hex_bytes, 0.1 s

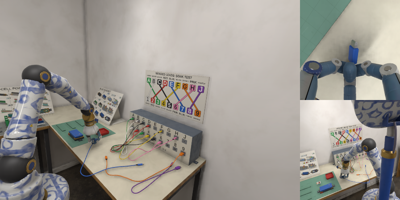R -338 535 917, 4 98 20, 83 8 -55, 3, tips 0 -5 134, 2 9 134, 12 -7 118. Base. Camera 561, 1 24 97, 100 -6 0

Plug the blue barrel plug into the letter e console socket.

81A7F98497F47E9817FFA800800800800800800800800800800800800
